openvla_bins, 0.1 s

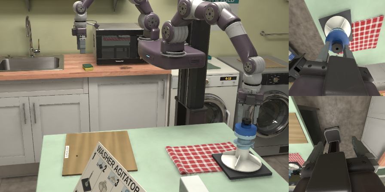R -348 -258 1894, -3 94 34, -32 -33 89, 94. L 412 95 1376, -2 94 33, -98 -9 20, 47. Base. Camera 761, 2 -94 -34

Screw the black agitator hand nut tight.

128 128 128 128 128 128 255 128 128 128 130 87 115 127 128 128 128
